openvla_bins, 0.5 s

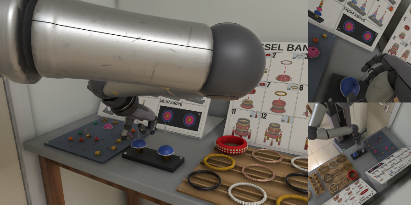R -39 87 706, -10 87 49, 85 -18 50, 31, tips 12 10 91, 13 69 92, 6 37 61, -8 34 54. Base. Camera 1143, -3 -96 -29

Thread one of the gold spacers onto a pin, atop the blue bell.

97 106 135 118 92 107 98 128 128 128 128 128 128 127 128 129 128 128 128 128 128 128
